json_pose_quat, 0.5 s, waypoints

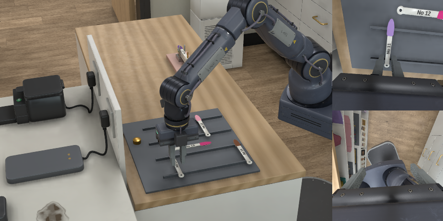R 251 -168 281, 0 0 -100, -31 -95 0, 110. L 166 717 50, 0 0 -100, -54 -84 0, 18. Base. Camera -666 1672 1000, 57 -63 -53, -75 -66 -2
{"right": {"position": [0.251, -0.168, 0.281], "rotation": [0.001, -0.988, 0.155, 0.002], "gripper": 0.110}, "left": {"position": [0.166, 0.717, 0.050], "rotation": [0.000, 0.959, -0.282, -0.001], "gripper": 0.018}, "base": [0.000, 0.000, 0.000]}

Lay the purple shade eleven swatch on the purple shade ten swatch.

{"left": {"position": [0.166, 0.716, 0.029], "rotation": [0.001, 0.958, -0.286, 0.003]}}
